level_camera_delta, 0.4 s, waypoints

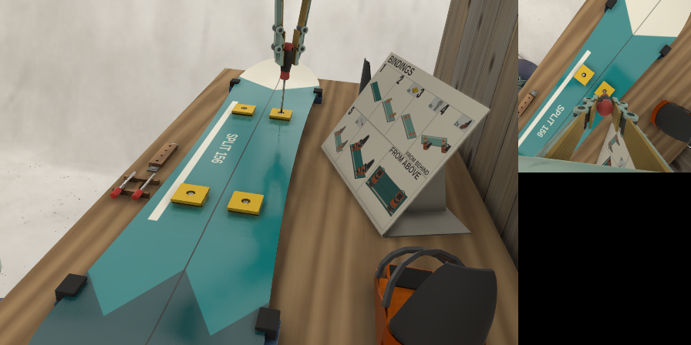R 97 301 1298, -1 100 3, 93 0 36, 32. Base. Camera 483, 3 46 89, 100 -7 0

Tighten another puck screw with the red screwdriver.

R497502500501576501491 B500501500
